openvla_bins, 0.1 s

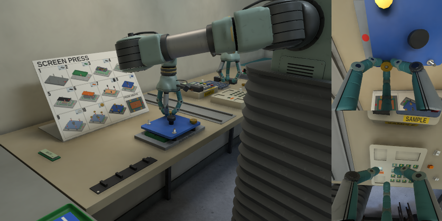R 305 -154 1347, -1 94 33, 92 -13 38, 38, tips 0 -27 147, 23 13 147, -24 14 147. L 10 6 1082, 0 94 33, -21 32 -92, 22, tips 0 18 146, 17 -10 146, -17 -10 146. Base. Camera 1229, 0 -94 -34

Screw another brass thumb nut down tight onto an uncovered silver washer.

128 128 128 128 128 128 69 128 128 128 128 128 128 128 128 128 128 128 128 126 150 136 13 128 128 128 128 128 128 128 128 128 128 128 128
